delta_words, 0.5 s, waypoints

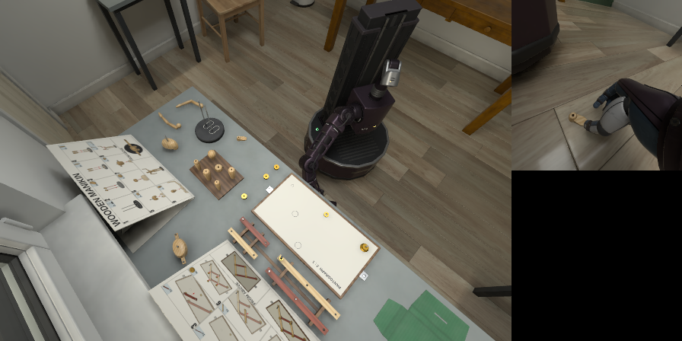R 441 1551 559, -1 91 42, 98 10 -18, 16, tips 13 19 104, 13 59 106, 6 37 62, -8 34 55, -18 33 49. Base. Camera 1606, -2 89 46, 100 2 0

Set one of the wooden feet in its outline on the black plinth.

R left 12 down 14 away 8 tipnear 1 ccw 5 tipright 6 close 1t500500500i500500500m500500500l500500500 B500500500
